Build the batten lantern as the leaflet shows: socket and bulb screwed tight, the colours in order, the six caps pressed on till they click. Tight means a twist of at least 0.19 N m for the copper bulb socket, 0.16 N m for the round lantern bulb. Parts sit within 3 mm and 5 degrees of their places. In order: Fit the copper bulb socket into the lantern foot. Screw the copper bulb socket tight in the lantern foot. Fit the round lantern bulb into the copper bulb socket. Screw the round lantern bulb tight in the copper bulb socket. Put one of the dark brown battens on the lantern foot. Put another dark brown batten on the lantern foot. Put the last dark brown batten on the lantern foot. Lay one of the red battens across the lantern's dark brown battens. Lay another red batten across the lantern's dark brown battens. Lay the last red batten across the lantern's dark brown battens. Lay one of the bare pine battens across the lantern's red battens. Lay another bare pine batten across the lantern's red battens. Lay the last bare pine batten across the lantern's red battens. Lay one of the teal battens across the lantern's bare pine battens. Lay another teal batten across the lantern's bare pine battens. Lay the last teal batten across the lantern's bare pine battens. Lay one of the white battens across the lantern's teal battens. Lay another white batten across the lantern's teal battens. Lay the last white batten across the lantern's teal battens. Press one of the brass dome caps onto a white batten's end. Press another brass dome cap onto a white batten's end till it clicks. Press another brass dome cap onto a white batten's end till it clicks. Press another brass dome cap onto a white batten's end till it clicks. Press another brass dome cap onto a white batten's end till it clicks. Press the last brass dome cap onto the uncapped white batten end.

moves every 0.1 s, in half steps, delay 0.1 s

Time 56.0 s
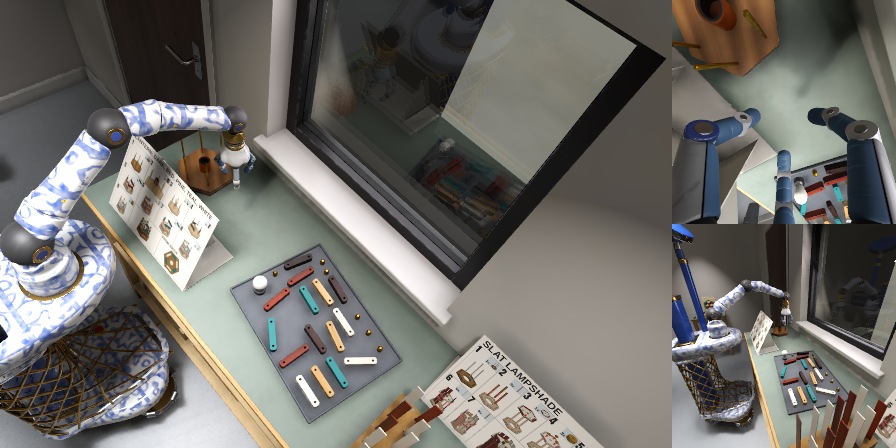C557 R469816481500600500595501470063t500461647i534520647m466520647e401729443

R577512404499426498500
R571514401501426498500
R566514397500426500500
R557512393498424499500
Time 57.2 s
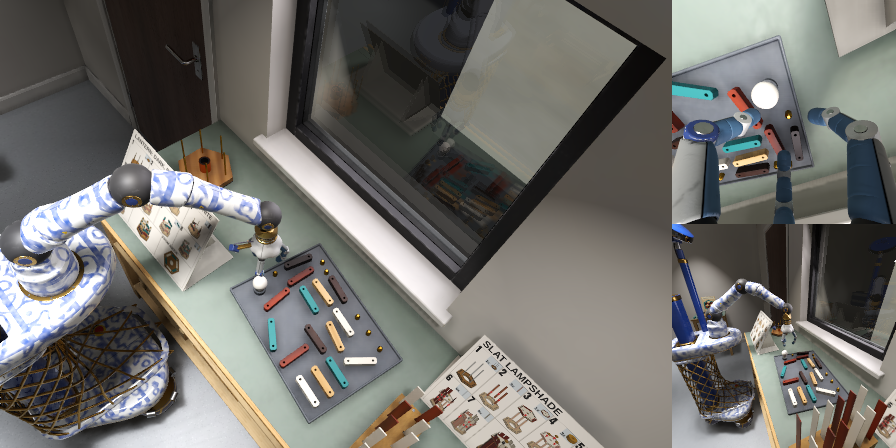C557 R494826410500600501517499599062t500461647i534520647m466520647e422726402

R494528482498488499500
R499518498
hold
R498500499500500500500
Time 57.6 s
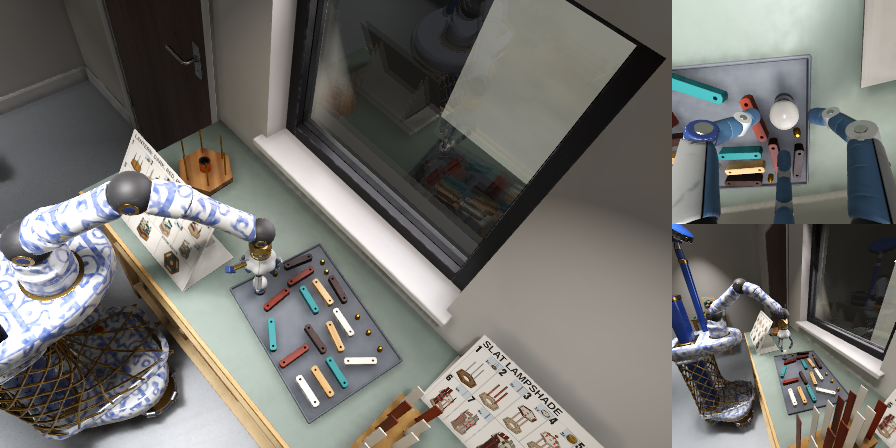C557 R492832404500600500502500600062t500461647i534520647m466520647e422726398

R500500500
R500504500t500503500i497498500m502499500
R500518500t500503499i496498499m503498499e506510510
R501534502t500510497i487493496m512493497
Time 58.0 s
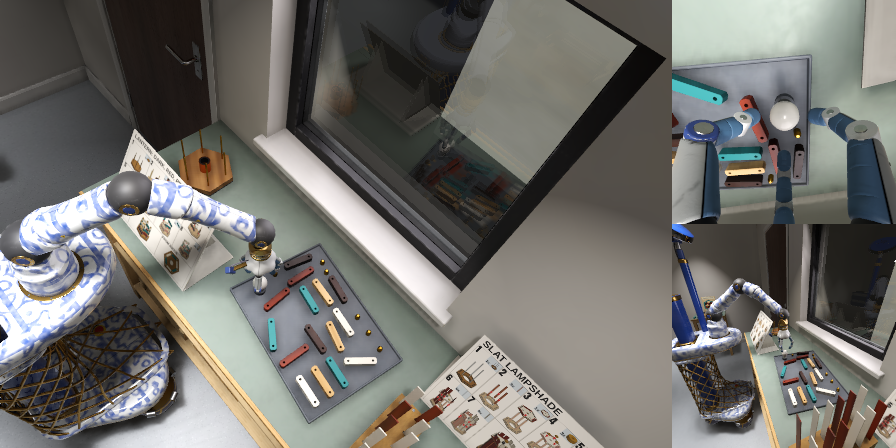C557 R492832404500600500502500600062t500462647i533519647m466520647e422726398

R501542502t500502500i498499500m503498500
R500540500500500500500t500506499i493496498m507496499
R500528500t500497502i505503502m497502502
R500516500i504502501
